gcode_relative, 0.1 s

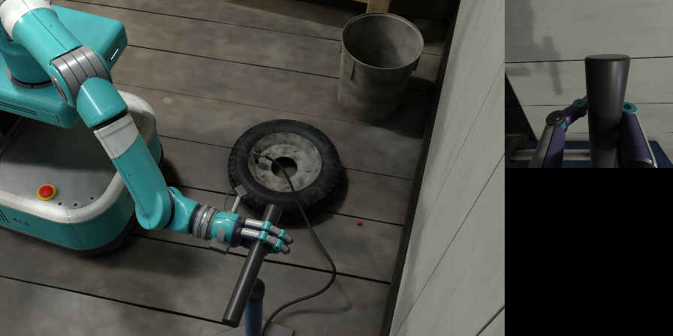R 706 -279 579, 100 -1 -2, 2 1 100, 0, tips 0 0 120, 10 10 124, -10 11 125. Camera 807 -729 1482, -18 54 -82, 95 32 0

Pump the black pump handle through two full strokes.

G91 G1 X0.1 Y0.7 Z-1.1 A0.0 B0.0 C0.0 S0.2
M100 (thumb) 0.0 8.4 -5.8
M100 (index) 0.0 -6.9 -4.0
M100 (middle) 0.0 -6.9 -3.9
